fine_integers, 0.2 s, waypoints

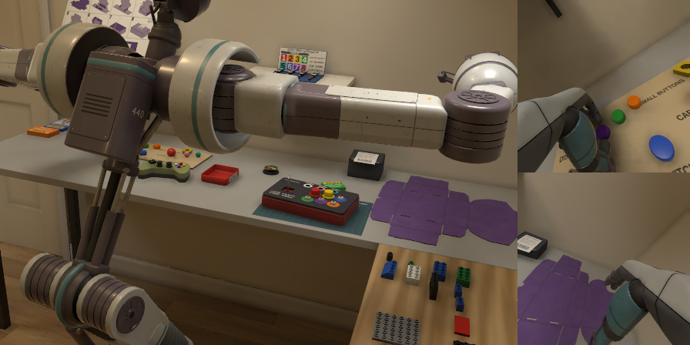R 714 -635 282, 0 1 -100, 99 -16 0, 119, tips 21 -14 152, 30 130 154, 6 130 155. L 721 626 10, 0 0 -100, -98 -18 0, 22, tips 24 -28 133, 25 -88 135, 9 -54 93. Base. Camera -881 -785 729, 83 43 -36, 48 -88 5
71401,-63477,28195,-23911,-20301,-37,11900,2132,-1358,15191,2993,12959,15360,576,13027,15451,72116,62572,1040,24173,-20063,-15,2224,2448,-2847,13320,2508,-8787,13533,877,-5434,9273,0,0,0

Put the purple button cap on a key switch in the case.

71361,-63465,28225,-23913,-20300,-41,11900,2125,-1353,15192,2996,12954,15362,572,13023,15453,72148,62491,646,24174,-20066,-2,2272,2452,-2838,13322,2532,-8809,13581,802,-5429,9228,6,-15,-4
